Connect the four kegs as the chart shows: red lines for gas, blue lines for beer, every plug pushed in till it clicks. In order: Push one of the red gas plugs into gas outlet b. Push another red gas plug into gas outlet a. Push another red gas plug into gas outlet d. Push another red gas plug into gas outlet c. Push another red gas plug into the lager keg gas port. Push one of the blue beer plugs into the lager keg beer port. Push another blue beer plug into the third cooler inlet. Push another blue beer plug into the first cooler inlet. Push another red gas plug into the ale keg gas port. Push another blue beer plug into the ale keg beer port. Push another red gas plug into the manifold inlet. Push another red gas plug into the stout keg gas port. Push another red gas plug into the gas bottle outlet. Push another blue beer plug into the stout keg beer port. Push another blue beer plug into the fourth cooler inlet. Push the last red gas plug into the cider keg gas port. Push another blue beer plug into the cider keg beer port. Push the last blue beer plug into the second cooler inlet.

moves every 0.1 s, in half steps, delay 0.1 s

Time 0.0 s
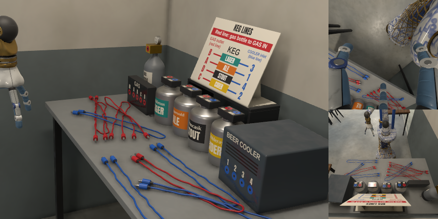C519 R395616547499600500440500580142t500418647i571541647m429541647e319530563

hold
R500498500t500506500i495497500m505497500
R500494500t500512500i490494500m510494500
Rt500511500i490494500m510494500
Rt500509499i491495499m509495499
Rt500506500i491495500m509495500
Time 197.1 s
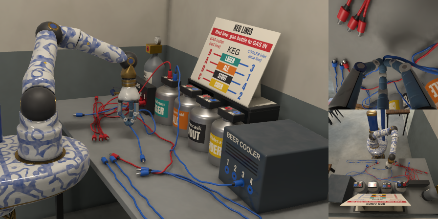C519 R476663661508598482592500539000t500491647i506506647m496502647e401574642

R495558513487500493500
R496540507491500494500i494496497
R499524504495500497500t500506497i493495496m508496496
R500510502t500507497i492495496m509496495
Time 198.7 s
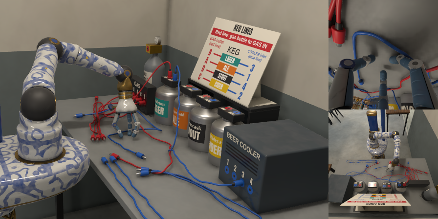C519 R475676665513595470592500539040t500471646i521512644m474515646e400588647

Ri511506503
Ri512506503
Ri513506504
Ri513506504
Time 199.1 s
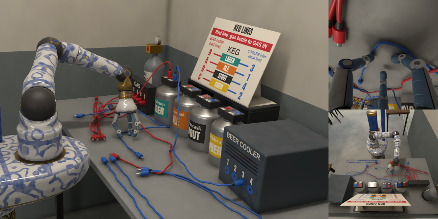C519 R475675664513595470592500539045t500468646i524515644m472516646e400588647

Ri513506504
Rt500505500i503501503m504498500
Rt500510500i495497502m509495500
Rt500511500i493496502m510494500
Rt500501500i500499501m501499500
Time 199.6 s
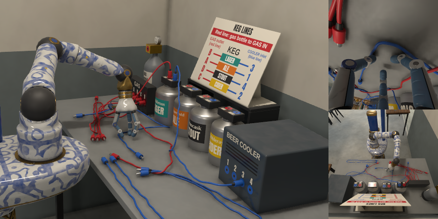C519 R475675665513595471592500539039t500473646i523514645m476514646e400587647

Rt500504499i497497499m505497498
Rt500508497i493495497m509495496
Rt500510496i491494496m512493495
hold
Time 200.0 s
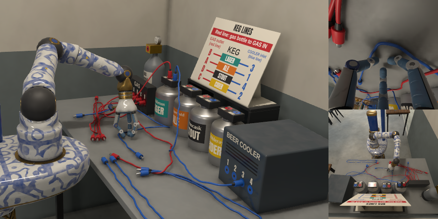C519 R475676665513595470592500539018t500483645i515509644m485508644e400588647

Rt500504499i496497498m505497498
Rt500493503i507504504m493504504
Rt500496503i504502503m496502503
Rt500495503i506504504m493504504
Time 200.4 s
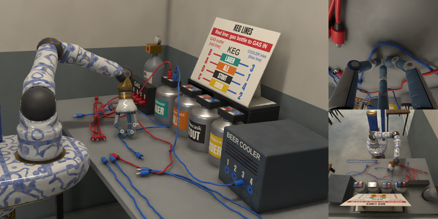C519 R475676665513595470592500539014t500483644i513507644m488507644e400588647

R500494502t500500501i501501501m499501501
R497482505t500504498i496498498m505498498
R494462511500496502500t500499500i501501501m498501501
R487438516497488504500t500498501
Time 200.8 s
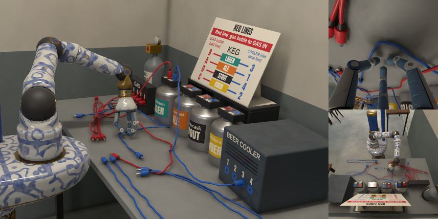C519 R475674665513595470592500540015t500484645i514508644m488507645e400587647

R478430516492470511500e491468486
R469440512486444520500m498501501e491466484
R464456505482424527500e495462483
R462466498482418531500e498462481
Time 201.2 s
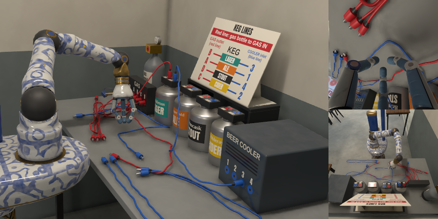C519 R470661668512594467576512564022t500481647i516510646m484509647e398580644

R460474496481418535500e500466482
R460478496481418535500e502468482
R462480494483418535500e504468482
R460478494482420537500e506470483
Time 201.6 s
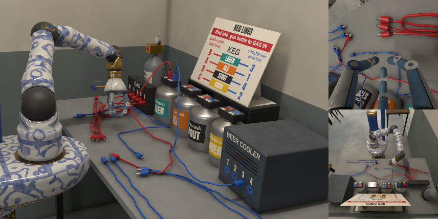C519 R461655667511592462521535591022t500481647i516510646m483509647e398572640

R458478494482422539500e506470483
R456476495482422539500e506470481
R456488493485430536500e503478484
R464512495488448528500e501494494
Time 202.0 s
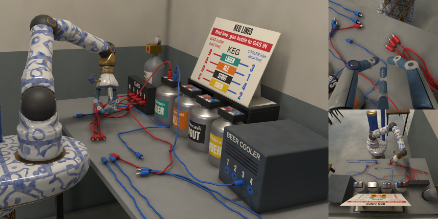C519 R452651666509589456458544580022t500481647i516510646m483509647e398565636

R476530497492468519500e501506504
R490532498496486509500e500510508
R498524500
R500512500
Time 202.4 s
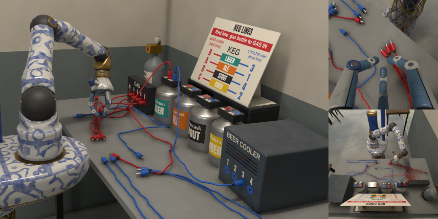C519 R448656665508588453438541567022t500481647i516510646m483509647e399565636

hold
hold
hold
B500504500
B500513500
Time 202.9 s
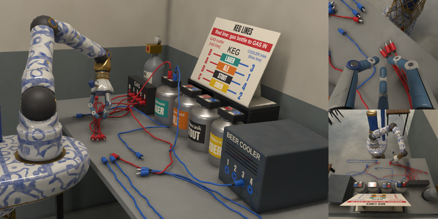C519 R448657665508588453438541567022t500481647i516510646m483509647e399566636

B500524499
B500533499
B500538499
B500540499
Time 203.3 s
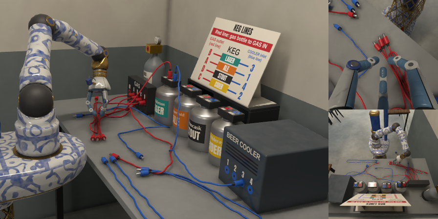C519 R443657675507588453438541567022t500481647i516510646m483509647e395566644

B500540498
B500536499
B500529499
B500519499
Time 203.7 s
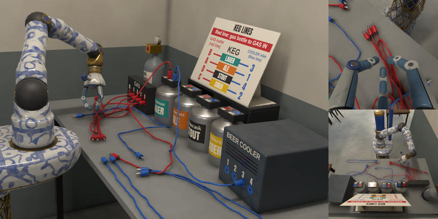C519 R436657689507588453439541567022t500481647i516510646m483509647e387566658

hold
hold
hold
hold
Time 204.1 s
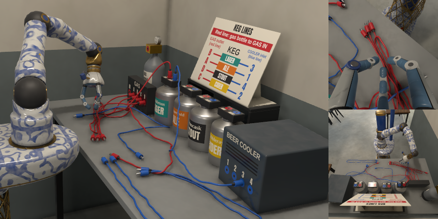C519 R435657691507588453439541568022t500481647i516510646m483509647e385566663

hold
hold
R503496505503510496500
R508492510506522491500
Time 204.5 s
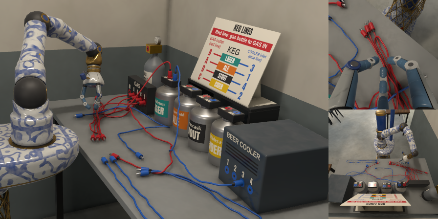C519 R435657692507588453439541568022t500481647i516510646m483509647e385566663

R515488517512542482500
R518484524517562475500
R519482526520576473500e495506503
R520482524522584472500e493506503
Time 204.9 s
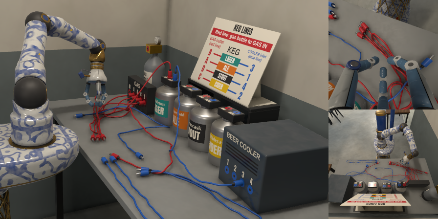C519 R438654696505591460474540588022t500481647i516510646m483509647e386567663

R518484522522588474500e494504501
R516484522521590478500e496504501
R514484521518590481500e497504504
R514484519518592483500e498504502
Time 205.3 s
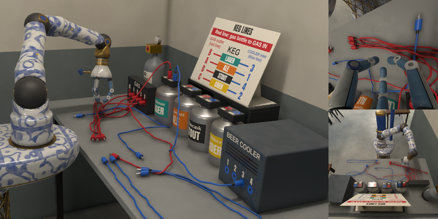C519 R441651701500596473539525589022t500481647i516510646m483509647e384568664

R515486517517592485500e498504502
R515486517517592487500e498504502
R514486519516592491500e500502502
R514486519515594495500e503504505
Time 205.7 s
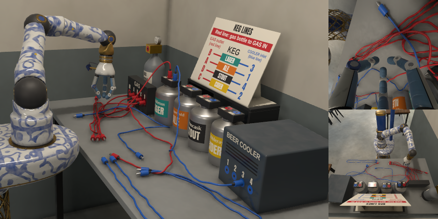C519 R444648706497599486588509546022t500481647i516510646m483509647e384569664

R515486517513594498500e505506505
R514486519512594502500e505506505
R516486520511594504500e507506504
R518488520511594506500e509504504
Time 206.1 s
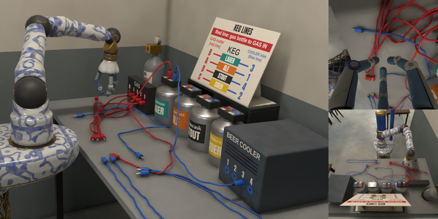C519 R447645710492600499598507480022t500481647i516510646m483509647e385570665

R518488520510592510500e511504504
R522488521509592514500e515506505
R523492525509594516500e521508506
R527498526507590518500e523510509
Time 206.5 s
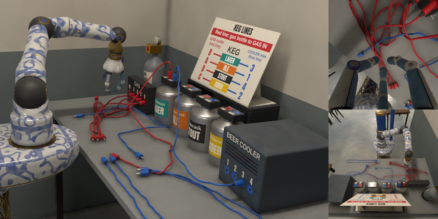C519 R450643714489599511569515430022t500481647i516510646m483509647e388572667

R522512525507570516500e520516512
R514526521505548513500
R505532515503526507500
R500526508
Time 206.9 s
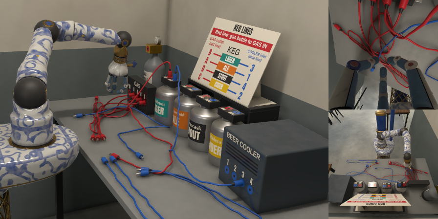C519 R455646720486597522520524405022t500481647i516510646m483509647e392575669

R498516502
hold
R500500500
hold
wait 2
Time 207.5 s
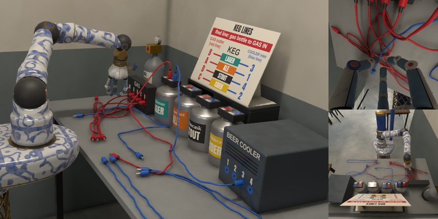C519 R455649721486597522519524405022t500481647i516510646m483509647e392576669

hold
R500498502
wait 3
R498512502
R497528504
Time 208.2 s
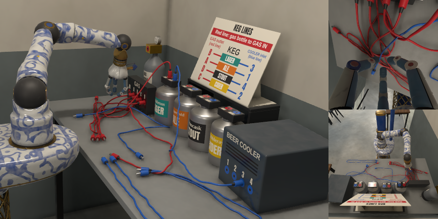C519 R454649721486597522519524405022t500481647i516510646m483509647e392576669

R494546507
R494558509e499532514
R494560511e499532514
R494552509e500528512
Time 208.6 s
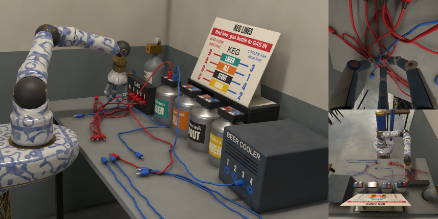C519 R454658723486597522519524405022t500481647i516510646m483509647e392581671

R494540507e500524510
R495530505
R497522504
R498516502
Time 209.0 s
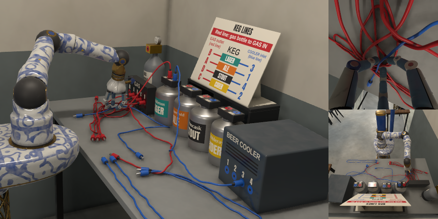C519 R452667724486597522519524405022t500481647i516510646m483509647e392586673

R498512502
R498508502500500502500
hold
hold
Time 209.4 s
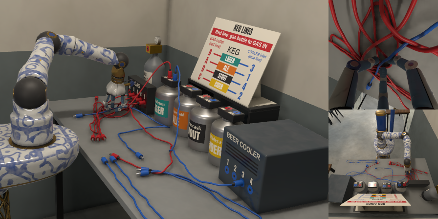C519 R452670725486597522519524405022t500481647i517510646m483509647e392587674

hold
Rt500505500i496498500m505498500
hold
Rt500505500i496498500m505497500
Rt500505500i496498500m505497500
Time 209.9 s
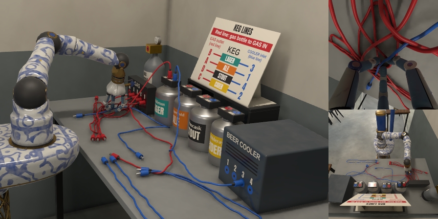C519 R452670725486596522519524405016t500484647i515508647m486508647e392587674

Rt500505500i496498500m505497500
Rt500505500i495498500m505497500
Rt500506499i495497499m506496499
Rt500507499i494497499m507495498
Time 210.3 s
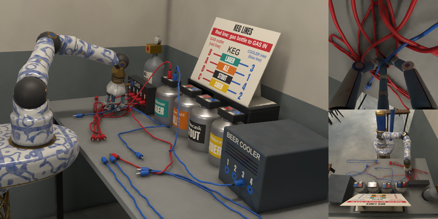C519 R452670725486596522519524405009t500488648i512507647m490506648e392587674

R500500500t500503499i495498499m508495498
Rt500506497i494497497m508495496
Rt500511495i489494494m513492492
Rt500514493i485492491m517490489
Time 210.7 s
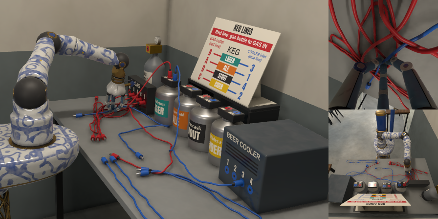C519 R452670725486596522519524405008t500488648i511506648m491506650e392587674

hold
hold
hold
R498494500501500496500
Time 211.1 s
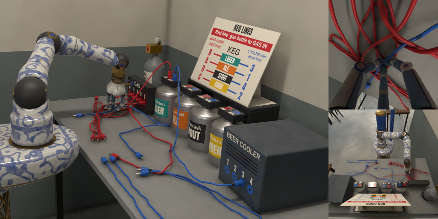C519 R452670725485596522519524405005t500490648i510506647m492506649e392587674

R498484498502498492500
R495468497501496486500
R495456495502494480500i487492493
R493448494503492476500e446478483
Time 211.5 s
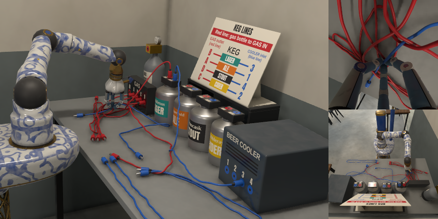C519 R452667725490597522521524405005t500490648i510506647m492506649e389585673

R493444493503490476500e445480481
R493442493503488476500
R495442493505486476500
R496442489505484476500
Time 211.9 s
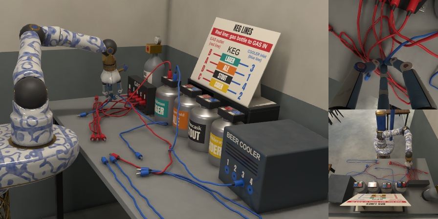C519 R451654723507596525534522408005t500490648i510506647m492506649e378580669

R496444487505482476500
R501444486504478478500e464476474
R505444485506474481500e475474474
R510446482505468485500
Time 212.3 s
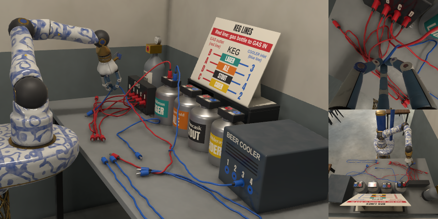C519 R451643721517594530548519414004t500490648i510506647m493506649e369574663

R513448478505462487500
R516456481504458493500
R516466483503460495500
R515476487503468496500
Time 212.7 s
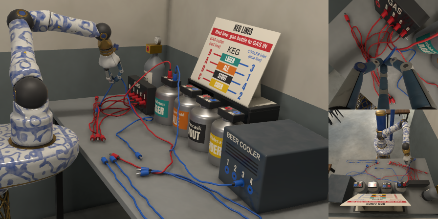C519 R454631717515591539573517434004t500490648i510506647m493506649e371565657

R508484491502480498500e519486496
R505492495500490500500
hold
hold
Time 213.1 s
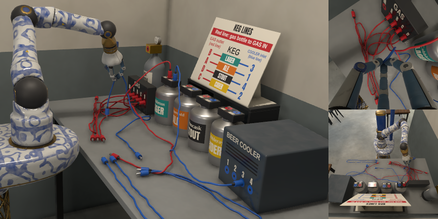C519 R455629715511590542581516444004t500490648i509506647m493506649e375560656

hold
hold
hold
hold
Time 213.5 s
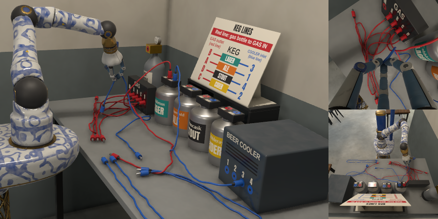C519 R455629715511590542581516444004t500490648i509506647m493506649e375560656

hold
hold
hold
hold
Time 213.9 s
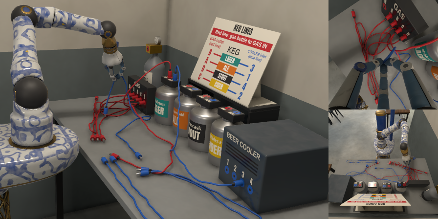C519 R455629715511590542581516444004t500490648i509506647m493506649e375561656

hold
hold
hold
hold
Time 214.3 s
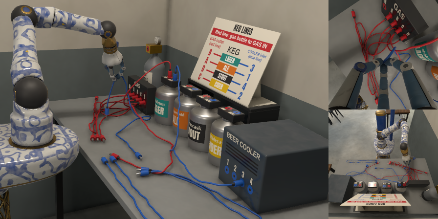C519 R455629715511590542581516444004t500490648i509506647m493506649e375561656

hold
hold
hold
hold
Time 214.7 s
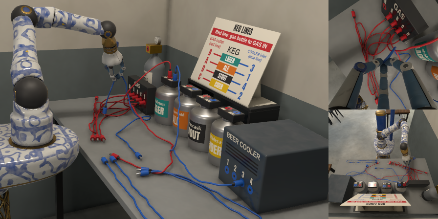C519 R455629715511590542581516444004t500490648i509506647m493506649e375561656

hold
hold
hold
hold
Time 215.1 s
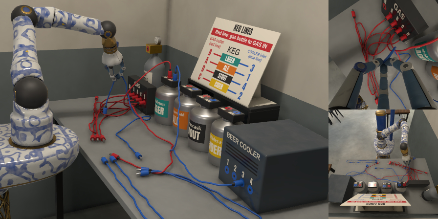C519 R455629715511590542581516444004t500490648i509506647m493506649e375561656

hold
hold
hold
hold
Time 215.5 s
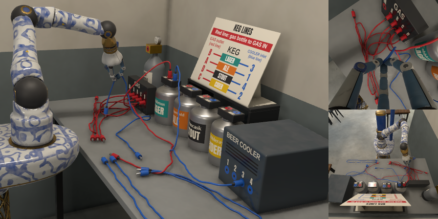C519 R455629715511590542581516444004t500490648i509506647m493506649e375560656

hold
hold
hold
hold
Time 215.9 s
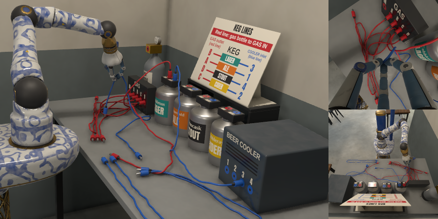C519 R455629715511590542581516444004t500490648i509506647m493506649e375560656

hold
hold
hold
hold
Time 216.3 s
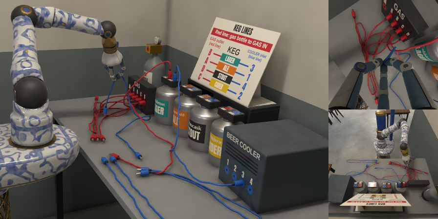C519 R455629715511590542581516444004t500490648i509506647m493506649e375560656

hold
hold
hold
hold
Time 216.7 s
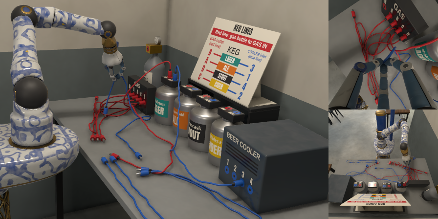C519 R455629715511590542581516444004t500490648i509506647m493506649e375560656

hold
hold
hold
R503500495500494500500
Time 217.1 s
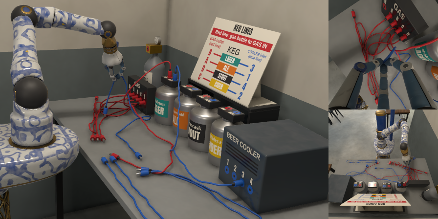C519 R455629715511590542581516444004t500490648i509506647m493506649e375560656

R509500486500486500500
R518500473500472500500
R523504466500456500500
R517520475497444504500
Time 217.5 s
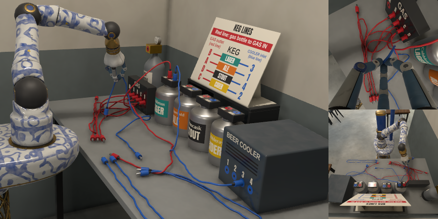C519 R457629713506590542587516453004t500490648i509506647m493506649e379558655

R508534489491442504500e567510522
R499544506487448505500e554532535
R491546516482456507500
R482542529480466506500
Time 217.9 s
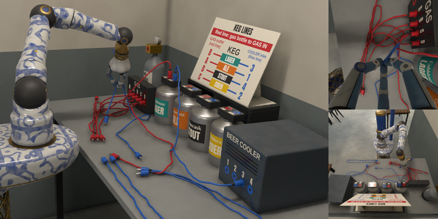C519 R458636710488593536598518489004t500490648i509506647m493506649e392559658

R478536538481474504500
R477536542479476502500
R478538540477478502500
R478544536473480501500
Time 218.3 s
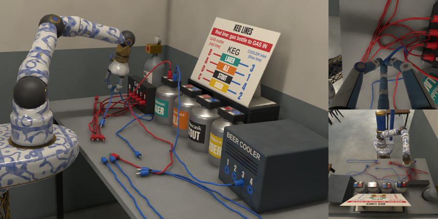C519 R453645717478596515597521509004t500490648i509506647m493506649e398569665

R481548533471480500500
R487552524471480500500
R489554512472482498500e529574526
R493550503476488497500e520564520
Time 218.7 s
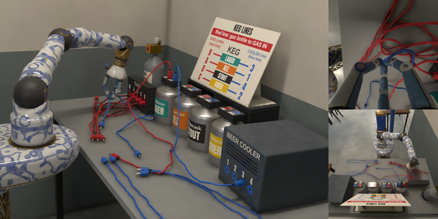C519 R450655723477597491595524518004t500490648i509506647m493506649e404583672

R496542497482492498500e514548511
R499528496490494500500
R499518496494496501500
hold
